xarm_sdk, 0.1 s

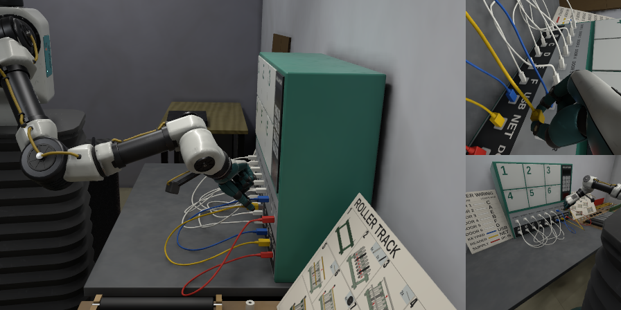R 562 -378 967, 64 -10 -76, 16 99 0, 3, tips 16 34 124, 18 60 126, 7 45 63, -10 43 56, -22 42 51. Base. Camera 311 -1362 1386, 20 94 -28, 98 -20 2
arm.set_servo_cartesian([562.0, -378.2, 966.6, 179.7, 40.6, 170.7])
arm.set_gripper_position(30)
arm.move_thumb(15.8, 34.4, 124.4)
arm.move_index(18.2, 60.4, 126.5)
arm.move_middle(6.9, 45.3, 62.7)
arm.move_ring(-10.0, 42.9, 56.0)
arm.move_little(-21.7, 41.6, 50.8)
base.move(0.0, 0.0, 0.0)

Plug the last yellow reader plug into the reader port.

arm.set_servo_cartesian([572.4, -379.5, 959.3, 180.3, 40.9, 171.0])
arm.set_gripper_position(0)
arm.move_thumb(17.9, 53.7, 117.4)
arm.move_index(19.1, 40.3, 118.4)
arm.move_middle(6.9, 45.4, 62.7)
arm.move_ring(-10.0, 42.4, 56.2)
arm.move_little(-21.3, 41.3, 51.0)
base.move(0.1, 0.0, 0.0)
